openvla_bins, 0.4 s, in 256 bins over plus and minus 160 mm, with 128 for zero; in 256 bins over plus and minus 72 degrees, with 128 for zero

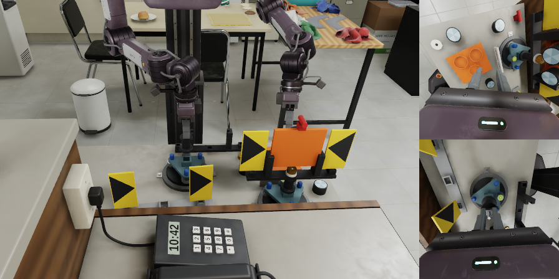R -73 -21 1038, -3 81 58, -7 -58 81, 13. L 260 -39 1089, 0 96 27, -28 26 -92, 32. Base. Camera 764, 3 -81 -58

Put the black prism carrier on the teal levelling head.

127 137 135 128 128 128 1 128 128 128 128 128 128 75 128 128 128
